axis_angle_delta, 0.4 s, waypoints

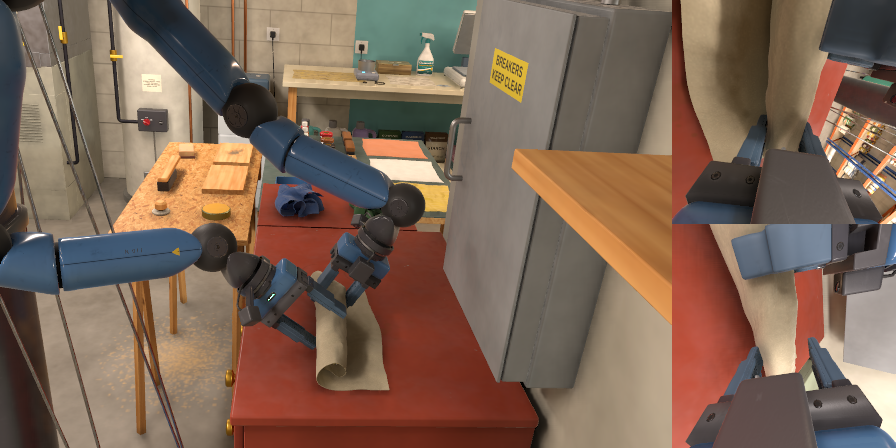R 473 -133 979, 80 0 -60, 60 0 80, 66. L 487 -26 962, -52 0 -86, -86 0 52, 45. Base. Camera 417 -979 1530, 7 91 -40, 100 -5 6

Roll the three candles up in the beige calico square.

right position: 1.2 -0.1 -0.6; rotation: 0.73 0.68 0.11 0.3
left position: 0.0 0.0 0.4; rotation: -0.66 -0.75 -0.06 0.5; gripper: 3.8
base: 0.0 0.0 0.0
